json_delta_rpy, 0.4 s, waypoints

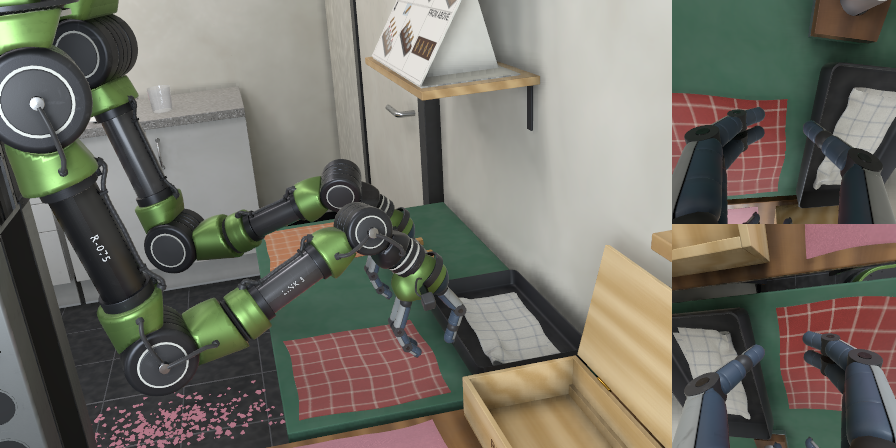R 567 -124 85, 12 0 -99, -99 1 -12, 42, tips 0 -30 145, 12 29 147, -12 29 146. L 570 83 86, 11 0 -99, 99 0 11, 42, tips 0 30 146, 12 -29 147, -12 -29 147. Base. Camera 308 -1084 695, 12 92 -37, 98 -17 -10

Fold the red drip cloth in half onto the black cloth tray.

{"right": {"position": {"x": -99.3, "y": -15.3, "z": -33.4}, "rotation": {"roll": 0.1, "pitch": 6.4, "yaw": -0.4}, "grip": 0.33, "thumb": {"thumb_x": 0.0, "thumb_y": -0.1, "thumb_z": 0.0}, "index": {"index_x": 0.0, "index_y": 0.1, "index_z": -0.1}, "middle": {"middle_x": 0.0, "middle_y": 0.1, "middle_z": -0.1}}, "left": {"position": {"x": -96.3, "y": -16.5, "z": -32.7}, "rotation": {"roll": 0.1, "pitch": 6.6, "yaw": -0.4}, "thumb": {"thumb_x": 0.0, "thumb_y": 0.1, "thumb_z": 0.0}, "index": {"index_x": 0.0, "index_y": -0.1, "index_z": -0.1}, "middle": {"middle_x": 0.0, "middle_y": 0.4, "middle_z": -0.1}}}
